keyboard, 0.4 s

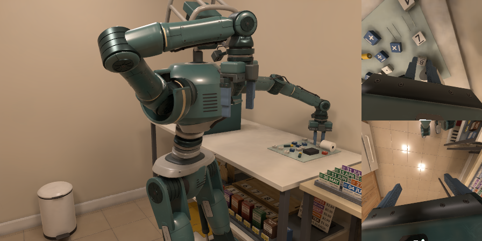R 148 164 773, 0 100 0, 65 0 76, 110. L 736 531 1559, -1 100 -1, 97 0 -24, 24. Base. Camera 562, 0 24 97, 100 2 0

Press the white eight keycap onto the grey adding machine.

L> f7 w1
